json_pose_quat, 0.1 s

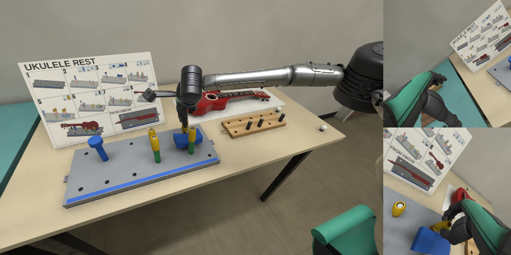R 542 -163 108, -3 -7 -100, 99 -17 -2, 16, tips 15 29 124, 24 59 125, 6 62 126, -10 43 56, -22 42 51. L 448 419 325, 0 -1 -100, -100 0 0, 96, tips 15 12 123, 21 -106 124, 4 -106 125, -13 -107 122, -28 -104 102. Base. Head -20 36. Camera 140 -30 473, 68 -28 -68, -34 -94 4
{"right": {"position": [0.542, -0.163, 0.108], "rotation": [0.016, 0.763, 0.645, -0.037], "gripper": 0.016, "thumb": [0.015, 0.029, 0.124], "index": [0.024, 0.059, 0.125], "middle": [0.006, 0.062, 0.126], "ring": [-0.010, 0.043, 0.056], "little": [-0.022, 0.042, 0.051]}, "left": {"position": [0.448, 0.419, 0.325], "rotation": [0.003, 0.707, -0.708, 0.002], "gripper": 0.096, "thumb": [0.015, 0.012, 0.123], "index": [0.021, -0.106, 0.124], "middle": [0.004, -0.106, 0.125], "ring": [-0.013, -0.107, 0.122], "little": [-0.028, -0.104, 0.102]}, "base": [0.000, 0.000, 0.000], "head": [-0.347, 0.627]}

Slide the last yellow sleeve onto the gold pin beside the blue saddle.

{"right": {"position": [0.542, -0.163, 0.102], "gripper": 0.001, "thumb": [0.015, 0.038, 0.123], "index": [0.024, 0.057, 0.124], "middle": [0.006, 0.055, 0.124], "little": [-0.021, 0.041, 0.052]}}
